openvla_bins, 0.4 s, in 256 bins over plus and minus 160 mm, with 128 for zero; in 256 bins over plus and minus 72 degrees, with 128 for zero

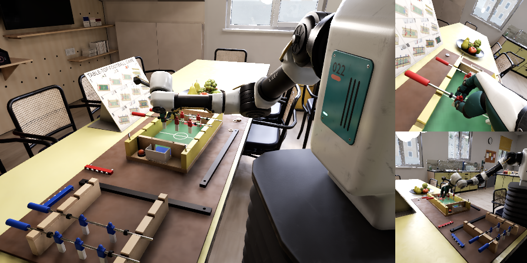R -137 -56 1051, -20 80 56, 36 -47 81, 6, tips 15 36 124, 24 57 125, 6 57 125, -10 43 56, -22 42 51. Base. Camera 1286, 0 -90 -45

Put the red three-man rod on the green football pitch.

127 137 132 128 128 128 0 128 128 128 128 128 128 128 128 128 128 128 128 128 128 128 128 128 128
